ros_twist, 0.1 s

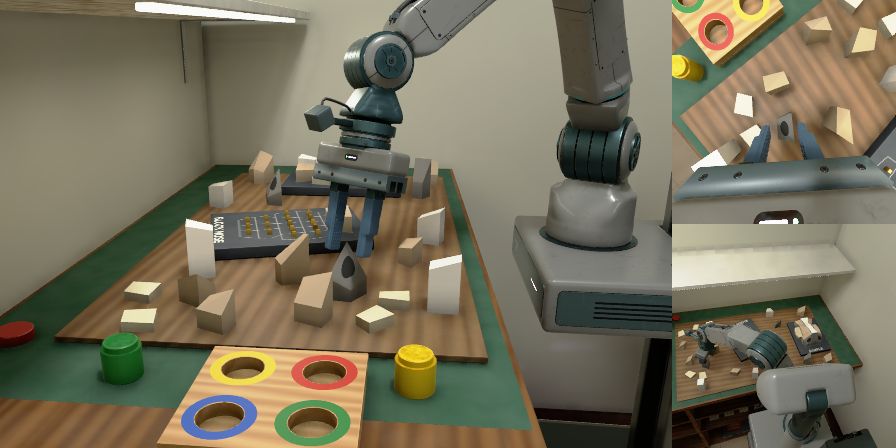R 452 380 81, 14 22 -97, 86 -52 0, 38. Base. Camera 372 1103 334, 13 -95 -30, -99 -13 0

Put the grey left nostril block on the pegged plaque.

twist: {linear: {x: 0.005, y: 0.009, z: -0.137}, angular: {x: 0.00, y: 0.00, z: 0.00}}
gripper: {position: 0.038}
cmd_vel: {linear: {x: 0.000, y: 0.000}, angular: {z: 0.00}}
